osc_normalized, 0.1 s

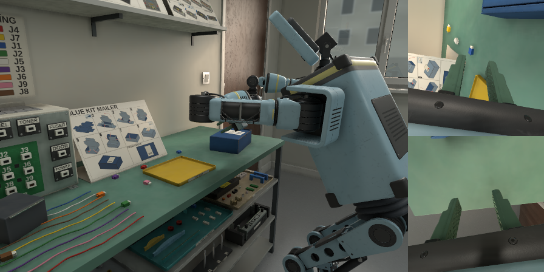R 648 -254 138, 2 1 -100, 96 28 2, 45. L 527 140 151, 81 10 -57, -57 -8 -82, 30. Base. Camera -313 1072 441, 69 -67 -26, -70 -72 0

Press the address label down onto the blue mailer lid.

done
